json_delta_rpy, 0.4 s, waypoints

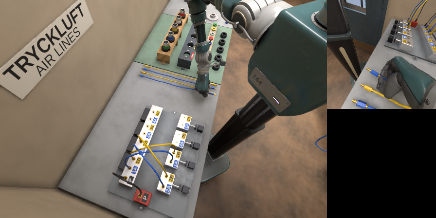R 4 -251 35, -34 20 -92, 69 72 -10, 0, tips 18 38 107, 19 53 107, 7 44 64, -10 42 57, -22 41 52. Base. Camera 476 132 821, -20 -43 -88, -92 40 2

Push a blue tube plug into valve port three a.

{"arm": {"position": {"x": 57.0, "y": 11.7, "z": 15.6}, "rotation": {"roll": -1.8, "pitch": -2.5, "yaw": 9.0}, "thumb": {"thumb_x": 1.1, "thumb_y": 16.2, "thumb_z": -10.9}, "index": {"index_x": 2.5, "index_y": -13.6, "index_z": -8.7}, "middle": {"middle_x": 0.0, "middle_y": 0.1, "middle_z": -0.7}, "ring": {"ring_x": -0.3, "ring_y": -0.2, "ring_z": -0.8}, "little": {"little_x": 0.3, "little_y": 0.4, "little_z": -0.1}}, "base": {"forward": 0.0, "left": 0.1, "turn_left": 0.1}}
